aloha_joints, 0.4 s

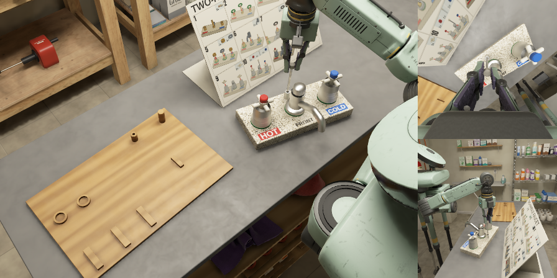R joints 94 111 -66 93 114 -112 68, 562 -318 165, -2 0 -100, -87 -50 1, 13. Torso joints 580. Base. Camera 172 435 943, 40 -44 -80, -75 -66 -1
[1.644, 1.930, -1.151, 1.631, 1.987, -1.955, 1.194, 0.11, 0.580, 0.000, 0.000, 0.000]

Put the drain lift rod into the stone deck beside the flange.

[1.661, 1.908, -1.183, 1.678, 1.973, -1.911, 1.201, 0.05, 0.581, 0.000, 0.000, 0.000]
